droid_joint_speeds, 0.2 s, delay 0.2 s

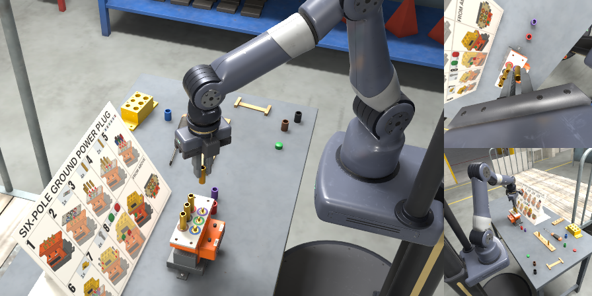R joints -37 31 83 0 67 82, 424 276 1040, 0 0 -100, -71 -71 0, 13. Torso joints 541. Base. Camera 187 1100 1893, 17 -72 -68, -96 -27 4

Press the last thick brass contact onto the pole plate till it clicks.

[-0.23, 0.35, -0.22, 0.00, -0.14, 0.23, 0.94, 0.000, 0.000, 0.000, 0.00]
